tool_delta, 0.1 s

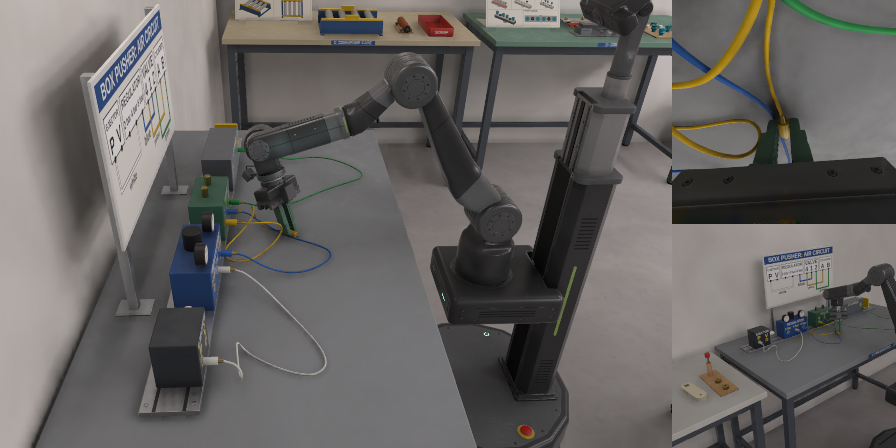R -95 772 1206, 29 94 -20, 55 0 83, 12. Base. Camera 791, 1 53 85, 100 -3 0

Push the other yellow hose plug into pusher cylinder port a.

R497501494500500500488 B500500500
